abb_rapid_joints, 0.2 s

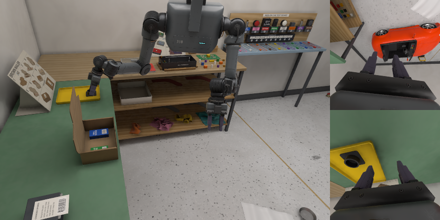R joints -17 9 42 120 63 -98 -27, 202 -614 918, 13 -34 -93, 95 32 2, 66. L joints 16 4 -18 105 -17 -94 34, 559 127 971, 46 2 -89, 1 100 3, 44. Torso joints 485. Base. Camera 1406 -97 1632, -83 -2 -56, -6 100 5
T_ROB_R: MoveAbsJ [-17.5,8.7,42.1,119.7,63.4,-97.5,-27.4], vmax, fine, tool0;
T_ROB_R: g_MoveTo 66.0;
T_ROB_L: MoveAbsJ [16.4,3.8,-18.4,105.1,-16.6,-94.2,33.8], vmax, fine, tool0;
T_ROB_L: g_MoveTo 43.9;
Set_torso [485.3];
Set_base [0.0,0.0,0.0];

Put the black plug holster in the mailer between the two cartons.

T_ROB_R: MoveAbsJ [-15.0,6.0,52.1,117.5,63.8,-98.1,-39.3], vmax, fine, tool0;
T_ROB_L: MoveAbsJ [16.5,3.8,-18.5,105.1,-16.6,-94.3,33.8], vmax, fine, tool0;
Set_base [-0.1,0.1,0.0];
